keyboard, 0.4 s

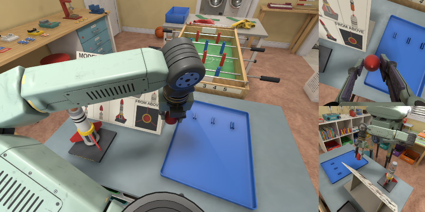R 40 366 322, 0 94 34, 100 -1 3, 41. Base. Head 3 45. Camera 549, 0 71 71, 100 0 0

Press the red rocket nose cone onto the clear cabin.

> a80 r39 s16 q11 x12
